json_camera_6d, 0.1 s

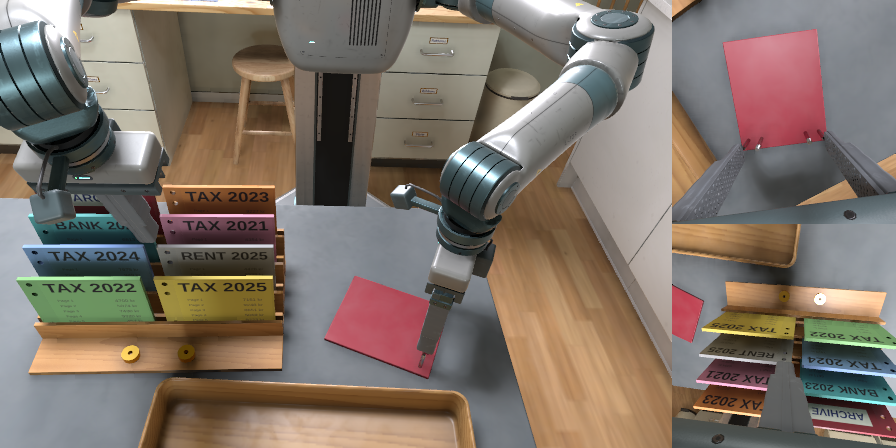R -236 7 620, 3 48 88, -100 -2 4, 0. L 149 134 742, -5 70 71, 36 -65 67, 104. Base. Camera 1479, 5 -71 -71
{"right": {"position": [-0.236, 0.007, 0.620], "rotation": [-0.038, 0.876, -0.480, -0.999, -0.019, 0.045], "gripper": 0.000}, "left": {"position": [0.149, 0.134, 0.742], "rotation": [-0.931, -0.288, 0.223, 0.362, -0.649, 0.670], "gripper": 0.104}, "base": [0.000, 0.000, 0.000]}

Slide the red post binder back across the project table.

{"right": {"position": [-0.236, 0.008, 0.620], "rotation": [-0.038, 0.877, -0.480, -0.999, -0.018, 0.045], "gripper": 0.000}, "left": {"position": [0.149, 0.142, 0.749], "rotation": [-0.932, -0.287, 0.223, 0.360, -0.649, 0.670], "gripper": 0.104}, "base": [0.000, 0.000, 0.000]}
